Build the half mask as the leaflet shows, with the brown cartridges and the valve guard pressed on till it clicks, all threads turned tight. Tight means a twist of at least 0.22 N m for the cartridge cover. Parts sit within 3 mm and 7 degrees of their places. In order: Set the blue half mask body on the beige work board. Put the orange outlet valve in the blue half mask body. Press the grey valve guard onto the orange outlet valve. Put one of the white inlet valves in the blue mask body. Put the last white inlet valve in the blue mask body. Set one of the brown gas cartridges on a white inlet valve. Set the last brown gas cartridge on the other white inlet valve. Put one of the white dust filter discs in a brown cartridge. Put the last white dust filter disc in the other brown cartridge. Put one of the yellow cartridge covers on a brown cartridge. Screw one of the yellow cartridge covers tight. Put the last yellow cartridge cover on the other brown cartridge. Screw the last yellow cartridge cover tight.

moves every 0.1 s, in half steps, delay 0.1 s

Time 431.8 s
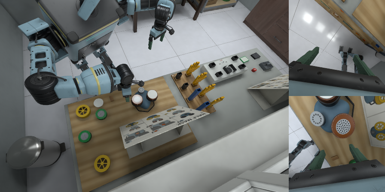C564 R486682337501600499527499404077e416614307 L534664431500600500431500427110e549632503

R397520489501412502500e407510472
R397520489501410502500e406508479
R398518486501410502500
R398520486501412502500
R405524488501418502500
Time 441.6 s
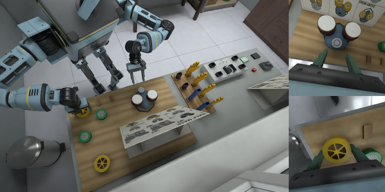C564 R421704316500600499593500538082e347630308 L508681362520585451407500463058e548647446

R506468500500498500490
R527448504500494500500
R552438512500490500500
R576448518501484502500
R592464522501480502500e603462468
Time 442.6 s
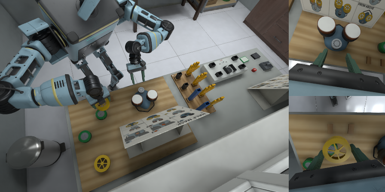C564 R456684324499600499580501560082e381619300 L508682362521582447407499463058e548648446

R598476520501480497500 L511520479474498489500
R599476521499480498500 L512522476475498491500
R597476522500480500500 L512524476479500491500e496524512
R599474523500478500500 L512524476484500493500
R599474521499480498500 L511522479490500495500
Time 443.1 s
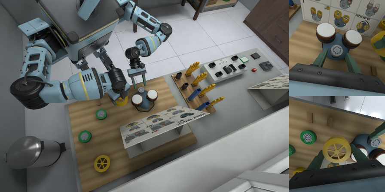C564 R483677329500600500567500574082e408615304 L512688355529567431408500461058e547656450

R599476521499480498500 L508520482
R599474521499480498500 L507514484498500501460
R599476521497480499500 L503508490500500500460
R599476521497480499500e585492568 L501502497500500500460
R596476520499480498500 L500500500500500500460
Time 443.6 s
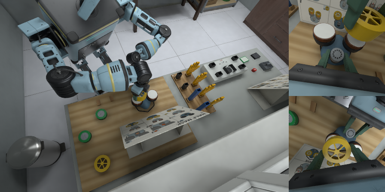C564 R510670335500600500551500586082e433614316 L513692351530564429408500461042e546659449

R593476519499480498500 L500500500500500500490
R584500517497482499500 L500500500500500500490
R572528515497486499500 L500500500500500500490
R547538510499492498500
R520540503499496498500
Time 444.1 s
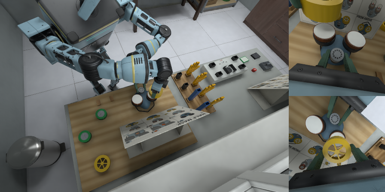C564 R533670341500600500536500593082e455618339 L513692351529564429408500461042e546659449

R505526496
R499512498
hold
hold
R490508502
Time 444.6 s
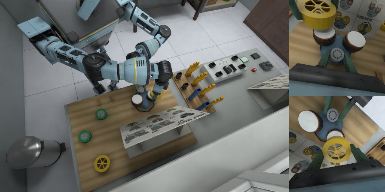C564 R534675341501600500536500593082e457621341 L513692351530564429408500461042e546659449

R479518506
R475526508
R477530507
R487532505
R496530501
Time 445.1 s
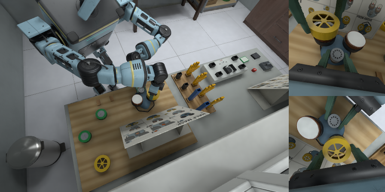C564 R529681342501600500536500593082e453622334 L513692351530564429408500461042e546659449

R500524500
R500518500
R498510501
hold
R500504500
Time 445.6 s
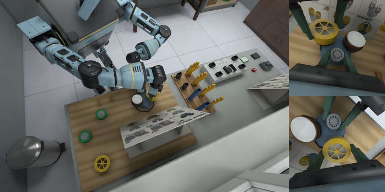C564 R529686342501600500536500593082e452625334 L513692351530564429408500461042e546659449

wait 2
R500504500500522500500
R500504500500550500500
R500504500500578500500
R500504500500598500500
R500504500500606500500
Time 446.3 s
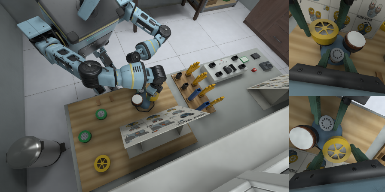C564 R529686342501600500565500576082e453625334 L513692351530564429408500461042e546659449

R500504500500608500500e501492504
R500506500500608500500
R500506500500610500500
R500504500502610499500
R500506500502610499500
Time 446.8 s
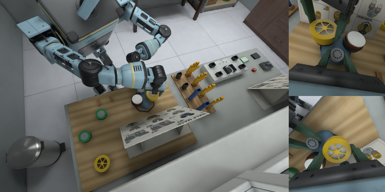C564 R529686342500600499599500484082e453623335 L513692351530564429408500461042e546659449

R500506500500610500500
R500504500499608498500e501486502
R500504500499608498500
R499506498500610500500
R499506498500610500500
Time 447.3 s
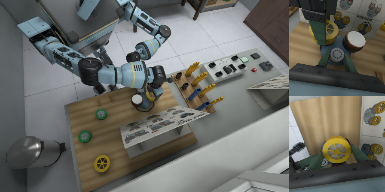C564 R529686342500600500538500407082e453621335 L513692351530564429408500461042e546659449

R499506498500612500500
R499506498500610500500
R499506498500610500500
R499506498500608500500
R499506498500610500500
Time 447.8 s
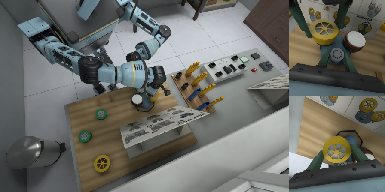C564 R529686342500600500440500420082e453619336 L513692351530564429408500461042e546659449

R499506498500610500500e503486507 Le500498500
R499506498500610500500
R499506498500610500500
R499506498500610500500
R499504498499610498500
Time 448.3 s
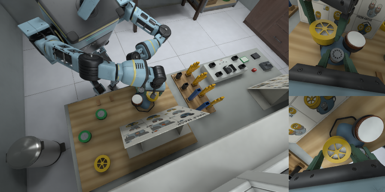C564 R529686342500600500401500511082e454616338 L513692351530564429408500461042e546659449

R499504498499606498500
R499506498500586500500
R499504498499562498500
R499504498499534498500
R499504498500512500511
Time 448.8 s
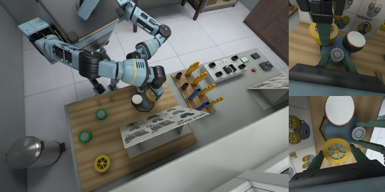C564 R529686342500600500442500582082e454614339 L513692351529564429408500462042e546659449

hold
hold
hold
R502500499497494499500
R500500500498462501500
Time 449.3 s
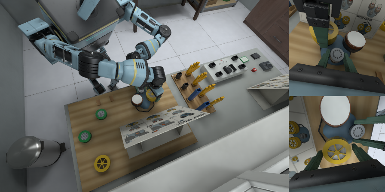C564 R529687342500600500447500585093e454614339 L513692351529564429408500461042e546659449

R500500500500426500500
R500500500500404500500
R500500500500394500500
R501500502501392502500
R500502500501392502500
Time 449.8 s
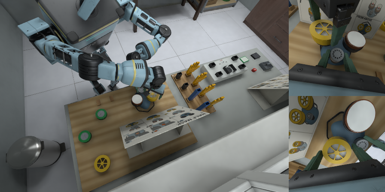C564 R529687342501600500405501532093e454616337 L513692351529564429408500461042e546659449

R501502502500392500500
R500500500499392498500
R500500500500392500500e497502497
R500500500498392501500
R501498502498392501500
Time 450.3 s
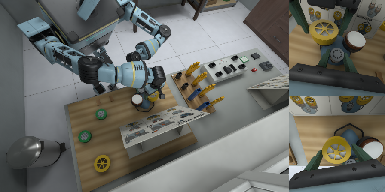C564 R529687342500600500424500435093e453619336 L513692351529564429408500461042e546659449

R500500500500390500500
R501500497500392500500
R500500500501394502500
R501500502501398502500
R501500502500410500500
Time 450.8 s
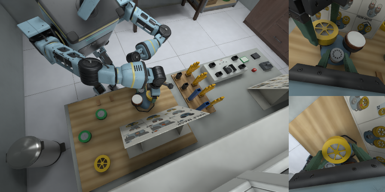C564 R529687342500600500516500401093e453621335 L513692351529564429408500461042e546659449

R500502500500448500500
R500502500500482500500
R500500500
hold
R500500500500502500460
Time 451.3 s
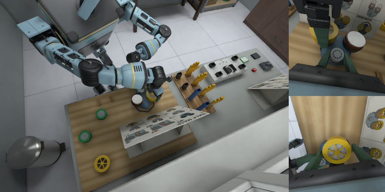C564 R529687342500600500556500417093e453623335 L513692351529564429408500461042e546659449

R500500500500502500460
R500500500500500500460
R500500500500500500490
R500500500500504500490
R500500500500518500490
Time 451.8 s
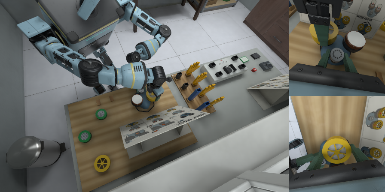C564 R529687342500600500556500417082e453623335 L513692351529564429408500461042e546659449

R500500500500536500500
R500500500500568500500
R500500500500594500500e500488504
R500500500500604500500
R500500500500608500500
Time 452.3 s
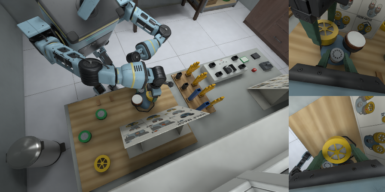C564 R529687342500600500510500400082e453621335 L513692351529564429408500461042e546658449

R500500500499608498500
R500500500499608498500
R499500498500608500500
R499500498500608500500e502486506
R499500498499608498500
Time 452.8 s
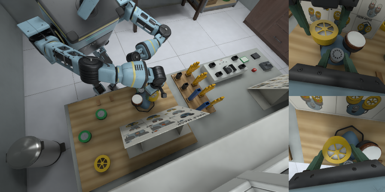C564 R529687342500600500420500440082e453619336 L513692351529564429408500461042e546658449

R500502500499608498500
R500502500500610500500
R500502500499610498500
R499500498499608498500
R499502498499604498500
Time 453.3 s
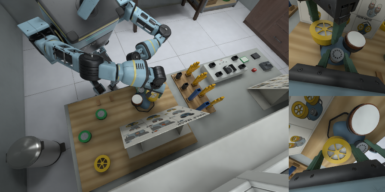C564 R529687342500600500408500538082e454616338 L513692351529564429408500462042e546658449

R499502498499580498500
R500502500499550498500
R499500498499526498500
R499500498499508498511
hold
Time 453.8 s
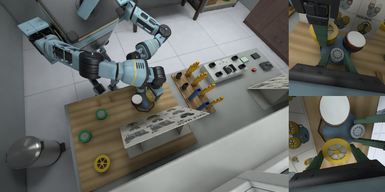C564 R529687342500600500449500586082e454615339 L513692351529564429408500462042e546658449

hold
R502500499
R503500501500494500500
R501500502500464500500
R500500500500432500500
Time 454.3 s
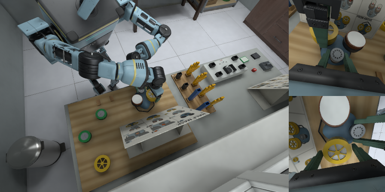C564 R529687342500600500447500585093e454615338 L513692351529564429408500461042e546658449

R499500498498410501500e501506497
R500500500498398501500
R501500502500394500500
R500500500500392500500
R500502500500392500500
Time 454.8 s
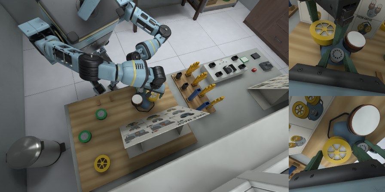C564 R529687342501600500402501518093e454617337 L513692351529564429408500461042e546659449

R501500502501390502500
R500500500498392501500
R500500500500394500500e499502498
R500500500500392500500
R501500502500390500500
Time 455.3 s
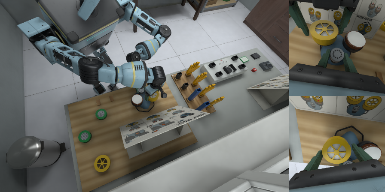C564 R529687342500600500434500425093e453620336 L513692351530564429408500461042e546659449

R500502500500392500500
R500500500500394500500
R500500500498392501500
R500500500498392501500
R500500500500390500500
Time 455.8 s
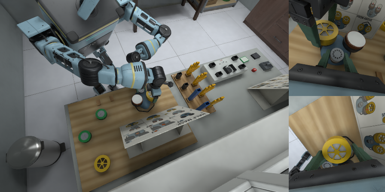C564 R529687342500600500530499405093e453622335 L513692351530564429408500461042e546659449

R500500500501392502500
R500502500501392502500
R501500502500394500500
R500500500500404500500
R500500500500420500500e500496500
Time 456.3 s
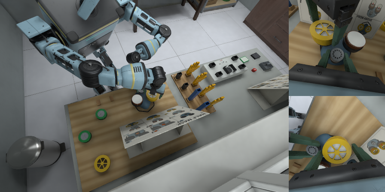C564 R529687342500600500597500477093e453624334 L513692351530564429408500461042e546659449

R500500500500452500500
hold
hold
hold
R500500500500500500460
R500500500500500500460
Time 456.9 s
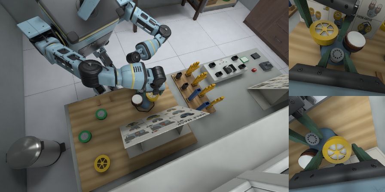C564 R529687342500600500599500516093e453624334 L513692351530564429408500461042e546659449

R500500500500500500460
R500500500500500500490
R500500500500512500490
R500500500500530500490
R500500500500556500500
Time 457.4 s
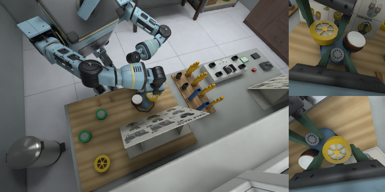C564 R529687342500600500599500512082e453624334 L513692351529564429408500461042e546659449

R500502500500586500500
R500502500500602500500
R500502500500608500500
R500502500500608500500
R500502500500608500500
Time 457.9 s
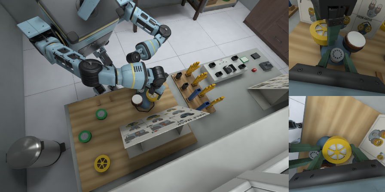C564 R529687342500600500578500438082e453623335 L513692351529564429408500461042e546659449

R500502500500608500500
R500502500499608498500
R500502500499608498500e499484503
R499502498499608498500
R500502500500608500500
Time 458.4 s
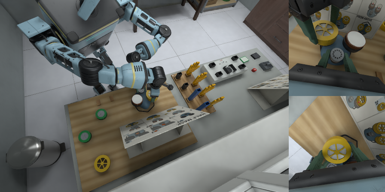C564 R529687342500600500487500401082e453621336 L513692351530564429408500461042e546659449

R500502500500610500500
R500502500500608500500
R500502500500608500500
R499502498500608500500
R499502498499608498500
